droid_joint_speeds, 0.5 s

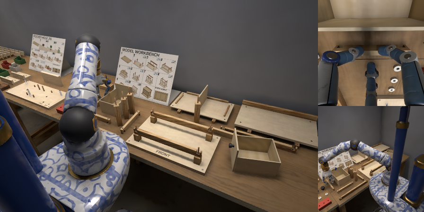R joints -31 58 17 67 -17 58 -99, 509 382 55, 0 0 -100, -86 51 0, 32, tips 0 -24 146, 21 12 147, -20 12 147. Torso joints 580. Base. Camera -241 -477 697, 71 42 -56, 49 -87 -5

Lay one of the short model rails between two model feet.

[-0.02, 0.11, -0.01, -0.03, -0.02, -0.08, 0.02, 0.77, 0.000, 0.000, 0.000, 0.000, 0.000, 0.000, 0.000, 0.000, 0.000, 0.000, 0.000, 0.000, 0.000]
